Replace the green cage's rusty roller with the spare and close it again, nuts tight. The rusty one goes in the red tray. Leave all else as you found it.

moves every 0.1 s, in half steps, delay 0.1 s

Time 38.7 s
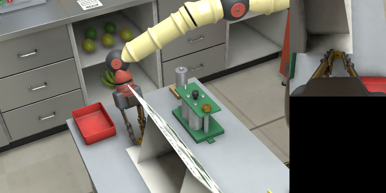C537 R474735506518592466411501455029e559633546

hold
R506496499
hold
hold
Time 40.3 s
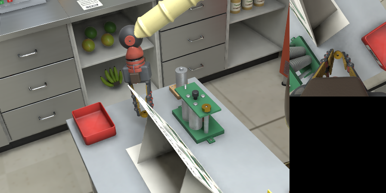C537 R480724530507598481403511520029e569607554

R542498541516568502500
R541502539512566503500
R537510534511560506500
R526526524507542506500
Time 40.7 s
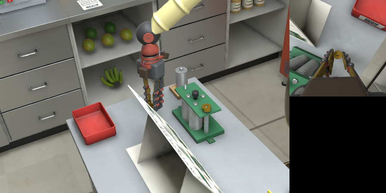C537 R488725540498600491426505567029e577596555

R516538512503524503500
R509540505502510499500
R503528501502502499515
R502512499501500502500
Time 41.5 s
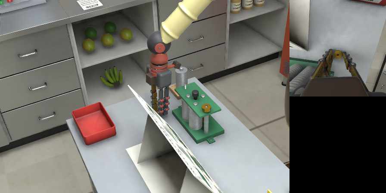C537 R492735543493600496442500581042e578598555

R500496500500500500500
hold
hold
hold
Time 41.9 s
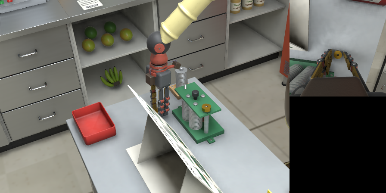C537 R491735543494600496443500582044e577598555

R504478498499514498500
R504456498499530498500
R504428498497548499500
R504412500497562497500
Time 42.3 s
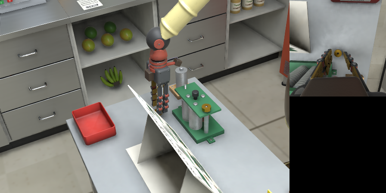C537 R492729543494600496456501590044e579596555

R504400500496572495500
R509400496497576493500
R518404486497582493500
R530414474498588495500
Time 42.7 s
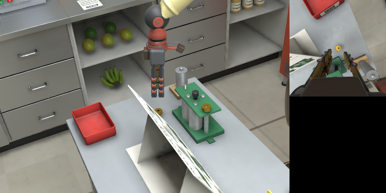C537 R493708543495600497510504599044e586586555

R549436458498592495500
R562454448498590495500
R573474442498584495500
R577488437498580495500
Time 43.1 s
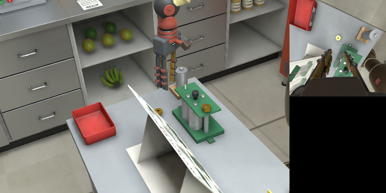C537 R504696533496600498571504571044e596576552

R580498434498578496500
R578498435498576496500
R576496436498574496500
R576498440498572496500
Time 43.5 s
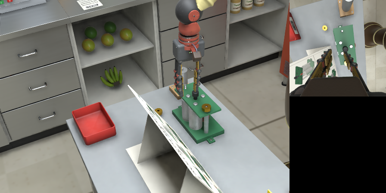C537 R521696519498600500598502520044e606570547

R563504450498564496500
R546510465497554497500
R526526480497548497500
R514538492498544496500
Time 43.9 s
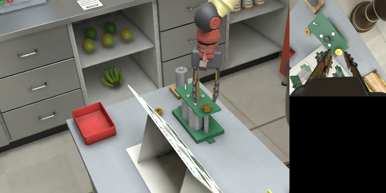C537 R533698509499600500597501474044e613567543

R505542498499536498500
R500532500500528500476
R503518503500516500500
R502504504
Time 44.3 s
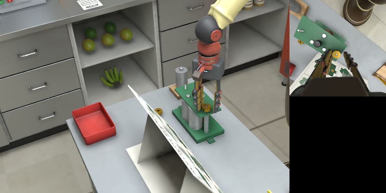C537 R534706508500600501587500450044e610571540

hold
hold
hold
hold
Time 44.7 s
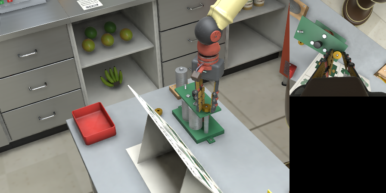C537 R533707509500600500586501450030e610571540

hold
hold
R508496499500454500500
R508496499500408500500
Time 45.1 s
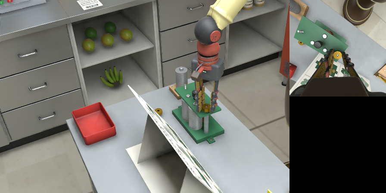C537 R533707509499600500589501454029e610571540

R508496499502392499500
R508496499502390499500
R507496497502388499500
R507496497500388500500
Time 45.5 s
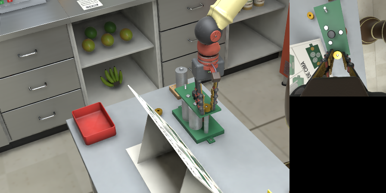C537 R533707509499600500595500532029e610571540

R507496497500388500500
R507496497501388497500
R507496497502388499500
R507496495502390499500
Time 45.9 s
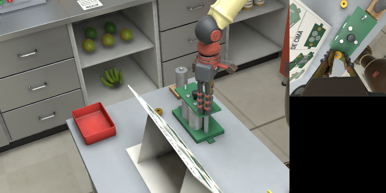C537 R533707509499600500540500592029e610571541

R507496495501390497500
R507496495501388497500
R507496495502388499500
R508496494502388499500
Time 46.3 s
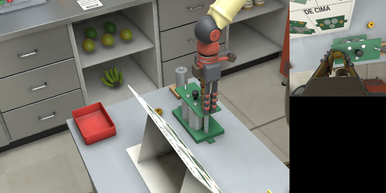C537 R533707509500600500459500591029e610571541

R508496494502388499500
R508496494500388500500
R508496494500388500500
R510496493500388500500
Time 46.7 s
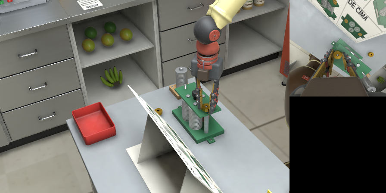C537 R533707509500600500405500531029e610571541

R510496493500388500500
R510496493500390500500
R511496495500390500500
R511496495500388500500
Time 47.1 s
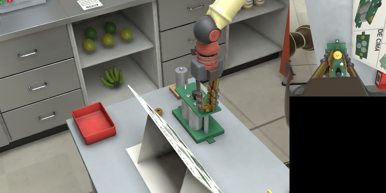C537 R532707509500600500413500450029e610571541

R511496495500388500500
R511496495500388500500
R511496495501388497500
R512496497501396497510
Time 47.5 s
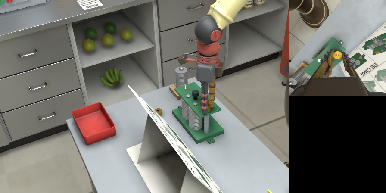C537 R533707509499600500479500402029e610571541

R510496498501436497509
R510496498501480497500
R510496498501500497500
R505498498500510500500
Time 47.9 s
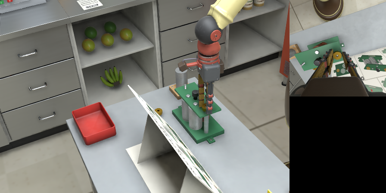C537 R534706509500600500516500401037e610571541

R500498500500548500500
R501498502499588498500
R501498502497606499500
R501498502498608501500
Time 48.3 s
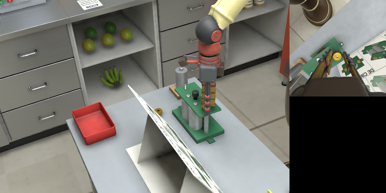C537 R534707508500600500471500404038e610571540

R503496501500608500500
R503496501499608498500
R501496502498610501500
R499498503498610501500
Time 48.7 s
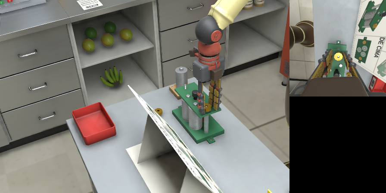C537 R534706508500600500410500456038e610571540

R502496504500608500500
R503496503499608498500
R503496501497608499500
R503498503500608500500
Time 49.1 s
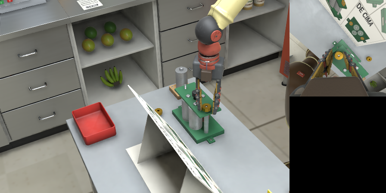C537 R534706508500600500407500537038e610571540

R503498503500608500500
R503498501499608498500
R502498504497610499500
R501496502498610501500
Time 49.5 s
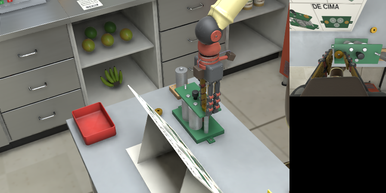C537 R534707508500600500464500593038e610571540

R501496502500608500500
R503496501499608498500
R501498502498608501500
R501496502498608501500
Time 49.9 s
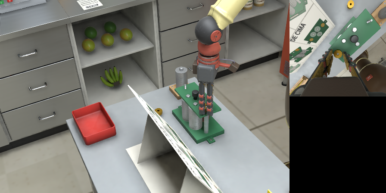C537 R534707508500600500545500590038e610571540

R503496503500608500500
R501496502500610500500
R501498502498610501500
R501498502498602501482
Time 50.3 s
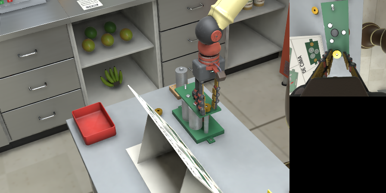C537 R534707508500600501596500527038e610571540

R501496502500566500500
R503496501500526500500
hold
hold
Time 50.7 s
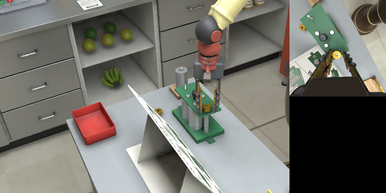C537 R534707508500600501599500487038e610571540

hold
R505496502499500498500
hold
hold
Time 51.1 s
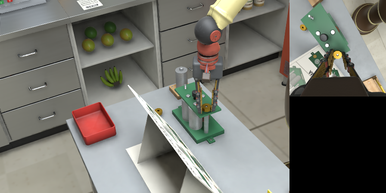C537 R533707509500600500599500487029e610571541

R508496503500458500500
R507496501500414500500
R507496501502398499500
R507496501502398499500
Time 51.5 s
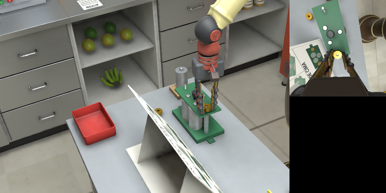C537 R533707509500600500596501527029e610571541

R507496501502398499500
R504496500502396499500
R504496500502396499500
R504496500502396499500
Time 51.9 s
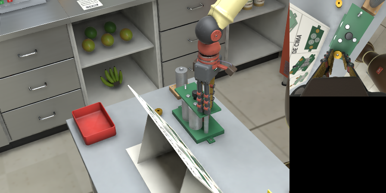C537 R533707509499600500550500587029e610571541

R504496498502396499500
R504496498502396499500
R505496498502396499500
R505496496502396499500
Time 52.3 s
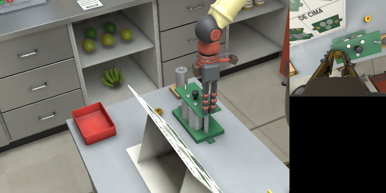C537 R533707509500600500475500597029e610571541

R505496496502398499500
R507496495503398501500
R507496495501396502500
R507496495500396500500
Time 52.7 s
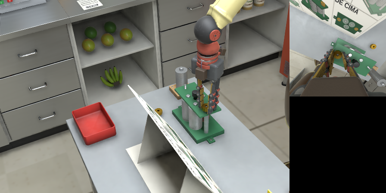C537 R533707510500600500415500553029e610571541

R508496494500396500500
R508496494500396500500
R508496494500396500500
R510496493500396500500
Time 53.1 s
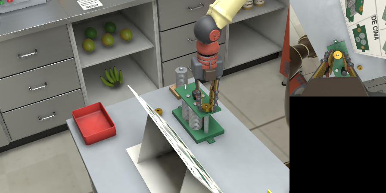C537 R533706510500600500402500478029e610571541

R511496495500396500500
R511496495500396500500
R511496495501396497500
R512496497501396497500
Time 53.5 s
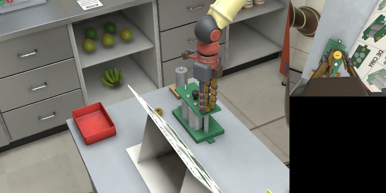C537 R532706509499600500446500416029e610571541

R512496497501396497500
R512496497501404497510
R512496497501442497509
hold
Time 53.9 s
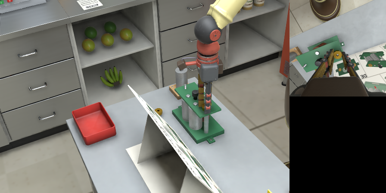C537 R532706509499600500513500401029e610571541

R513496499501500497500
R511496500501510497500
R504498498499548498500
R498498501500586500500
